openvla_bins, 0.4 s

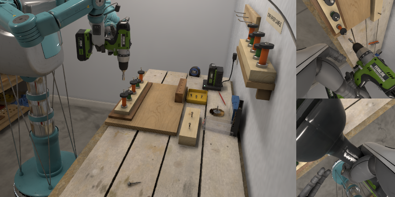R -200 -231 1174, 1 28 96, -9 96 -27, 0, tips 20 57 110, 21 45 88, 5 37 79. L -168 -273 1218, 6 19 -98, 2 -98 -19, 96, tips 15 12 123, 21 -101 126, 4 -106 126. Base. Camera 648, 3 -90 -44

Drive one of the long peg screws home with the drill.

128 128 128 128 128 128 0 128 128 128 128 128 128 128 128 128 128 128 128 128 128 128 255 128 128 128 128 128 128 128 128 128 129 127 128
